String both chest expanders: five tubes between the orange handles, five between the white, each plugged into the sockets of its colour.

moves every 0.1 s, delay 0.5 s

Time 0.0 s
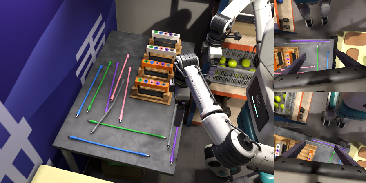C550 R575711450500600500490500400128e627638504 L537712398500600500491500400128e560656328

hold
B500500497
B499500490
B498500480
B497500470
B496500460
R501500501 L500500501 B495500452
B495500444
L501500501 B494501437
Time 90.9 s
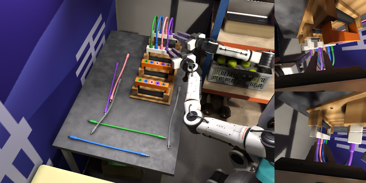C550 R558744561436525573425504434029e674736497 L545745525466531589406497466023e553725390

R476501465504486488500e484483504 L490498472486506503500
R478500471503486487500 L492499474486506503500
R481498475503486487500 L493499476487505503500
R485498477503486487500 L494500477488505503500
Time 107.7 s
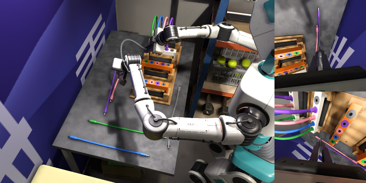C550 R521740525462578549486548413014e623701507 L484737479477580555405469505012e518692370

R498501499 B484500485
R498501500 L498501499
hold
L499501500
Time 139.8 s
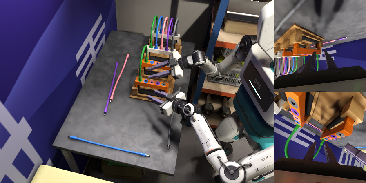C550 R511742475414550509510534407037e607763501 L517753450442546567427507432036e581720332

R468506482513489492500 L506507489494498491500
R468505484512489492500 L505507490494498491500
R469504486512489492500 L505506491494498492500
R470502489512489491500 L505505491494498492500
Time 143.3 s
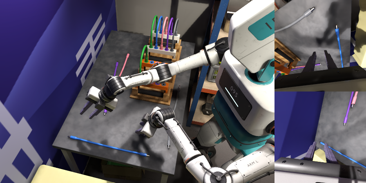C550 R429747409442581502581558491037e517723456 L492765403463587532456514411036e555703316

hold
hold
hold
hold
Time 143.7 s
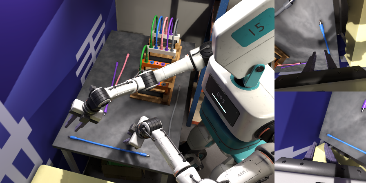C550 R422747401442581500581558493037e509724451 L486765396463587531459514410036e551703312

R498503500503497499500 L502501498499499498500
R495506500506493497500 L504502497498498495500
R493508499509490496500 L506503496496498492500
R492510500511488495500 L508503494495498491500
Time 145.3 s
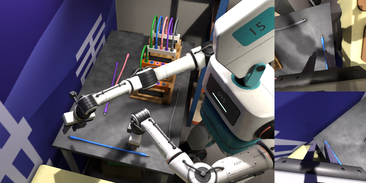C550 R417759404454588511576533556037e508711441 L496767390495599510473509404036e546699324

R501509503511486497500 L509501494495497491500
R501509504510487497500 L509501495495497491500
R501506503508489497500 L507501496496498493500
R501505502505492498500 L505500498498499496500
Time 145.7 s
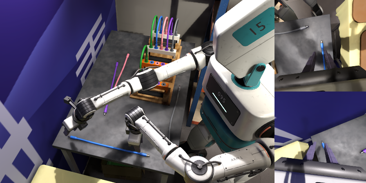C550 R417764406456588516562517577037e508709438 L500768387509600503479505402036e544698330

R500502500 L503500499499499498500
R500502501501499500500
hold
hold
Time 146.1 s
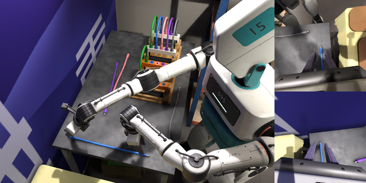C550 R417767407457588520546502589037e509709436 L504769385522598497483501401036e543699335

hold
hold
hold
R501499500 L501500500
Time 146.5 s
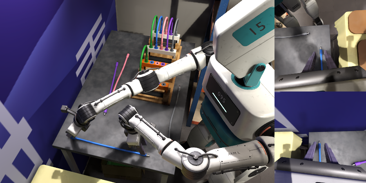C550 R417768408456588521543500590037e509709436 L504769385524597496484500401036e543699336

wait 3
R500506500500497500495 L499505499500499500497
R501512499500495500500 L498512499
R501520499500495500500 L498520499500498500500
R501523498500496500500 L498524500e500508504
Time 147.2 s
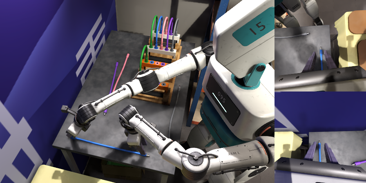C550 R418768408456588521543500590037e509710437 L505769385524597496484500401036e543699336

R501523499500497500500 L499522500
R500519499 L500518500
R500514500 L500514500
R500508500 L500509500
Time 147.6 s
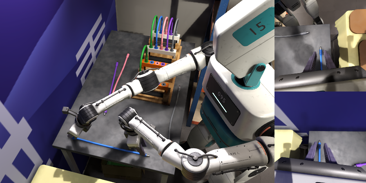C550 R418774407455588518537500593032e509714439 L504775384524597497486500401033e543702336

R500503500
R500501500 L500501500
R500500500500500500469 L500500500500500500467
hold
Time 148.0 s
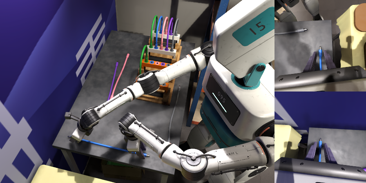C550 R418781407455588517535500594032e510717439 L504782384524597497487500401033e544705337

hold
hold
hold
hold
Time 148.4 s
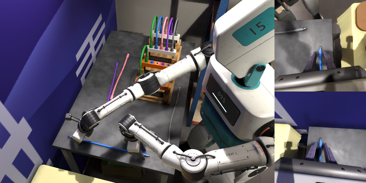C550 R418782407455587517535500594032e510717438 L504783384524597497486500401033e544705338

hold
hold
R502494499498503499500 L498494500500500502500
R504488498495506498500 L496487500500500505500
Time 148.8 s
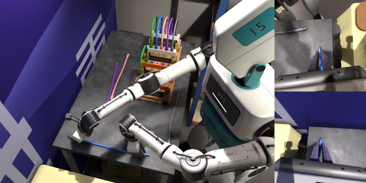C550 R418782407455587517535500594014e510717438 L504783384524597497486500401013e544705338

R505479497491509497500 L493480500501499509500
R506474497489511497500 L491476499501499511500
R505470499489513498500 L487476498501499511500
R503470501488513499500 L483479497501499512500
R501470503488513500500 L481481496501499512500
R500471504488513500500 L481481496501499512500
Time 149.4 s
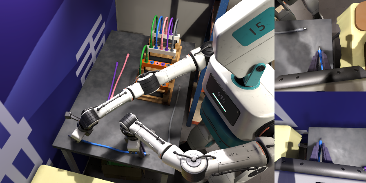C550 R419778407457589515541504591014e509716440 L503779384519598497486499401013e544702333

R499471505488513501500 L481482496500499512500
R498471506488513501500 L480483495500499513500e502487490
R497471506488513501500 L480484496500499512500e503486492
R496471506488513500500 L480484495501499512500e504490490
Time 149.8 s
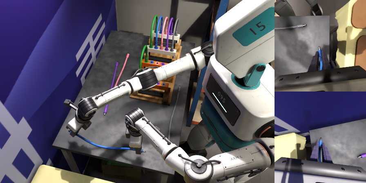C550 R421764407461592505559521578014e507714447 L495768383498600499489499401013e545696327

R496473506488513500500 L480484495501499512500
R495472507489513501500 L481483495500499512500
R494473508489513501500 L481483497500499512500
R493473508488512500500 L481483496500499512500
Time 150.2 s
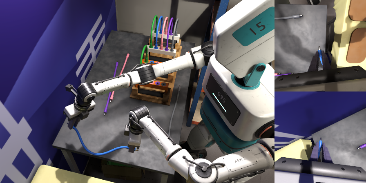C550 R420753409460592497571533562014e506713452 L488761381482598499490497401013e546691322

R493474508488512500500 L482483496501499511500
R493474507488513500500 L482484497501499511500
R492473506488513500500 L483484498501499512500
R492474507488513500500 L484483498500499512500
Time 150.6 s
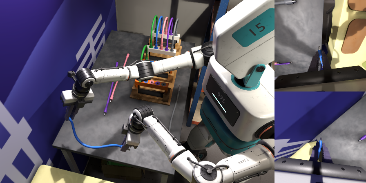C550 R418740411458590489581543540014e505711455 L480754380465594499492496400013e548688319

R492476507489512499500 L485484499500499511500
R492477506490511499500 L486485500501500510500
R494482504492509500500 L490489500501500507500
R497488502495507500500 L493492500500500505500
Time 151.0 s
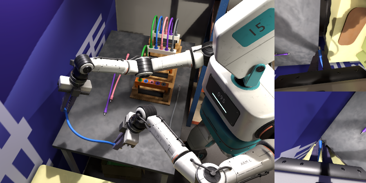C550 R415729415455587481586548515014e504706457 L471747378449586500495496400013e549687316

R498495502497504500500
L499499500500500501500
R500500500
hold
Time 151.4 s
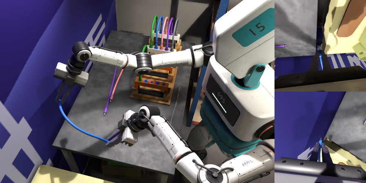C550 R412718417452584475588547492014e503702458 L465740378436577500496497400013e550686315

hold
hold
B496500495
B487500484
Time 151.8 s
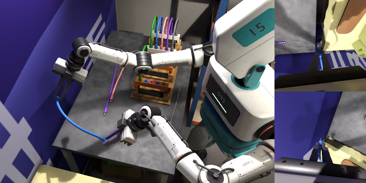C550 R411716418451583474587547485014e503702458 L464739378434575500496497400013e550686315

B474501469
R502498503 L502498503 B463502454
R502498503 B454502442
R501499502 B448503435
